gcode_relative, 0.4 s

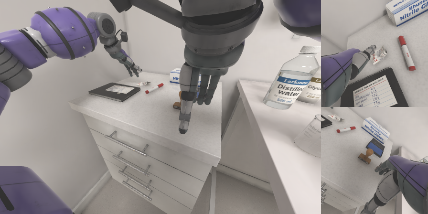R 427 64 969, -3 0 -100, 100 0 -3, 96, tips 15 -12 123, 21 106 124, 4 106 125, -13 107 122. L 627 410 930, -14 -6 -99, -97 -18 15, 24, tips 55 -103 75, 24 -131 110, 4 -154 102, -15 -132 110. Camera 230 39 1093, 76 37 -53, 44 -90 0

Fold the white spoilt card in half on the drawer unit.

T2 G91 G1 X4.9 Y-29.0 Z-16.5 A-11.6 B-3.8 C-3.1 S23.6
